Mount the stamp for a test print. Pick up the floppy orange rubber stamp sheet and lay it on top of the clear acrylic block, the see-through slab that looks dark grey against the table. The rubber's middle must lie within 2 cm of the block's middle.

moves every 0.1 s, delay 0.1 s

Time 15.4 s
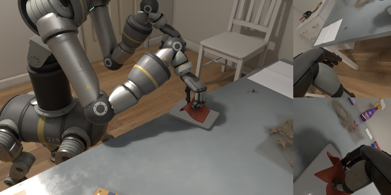C535 R541631426493598484582497443023t513520605i518558606m503551606r489548603l476550593e465619404 L527613497500600500401500516080t513510603i518411604m503411605r489410602l476412586e463634517

R500505500t500479497i500521497m501524497r501526498l501522495
R500505500m501516498l502511496
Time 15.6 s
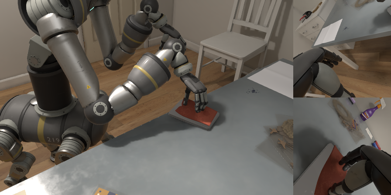C535 R541631426493598484582497443047t512508607i518570608m503565608r488564605l474565594e465620404 L527613497500600500401500516080t513510603i518411604m503411605r489410602l476412586e463634517

R500505500t500495499i500505499m500506499r500507498l502507497
R500504500i500501500r500504499l500506497
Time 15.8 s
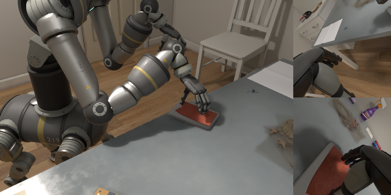C535 R541633426493598484582497443078t512494604i518585605m504583606r489582603l476578591e464620404 L527613497500600500401500516080t513510603i518411604m503411605r489410602l476412586e463634517

R500503500l500505498
R500502500t500501500
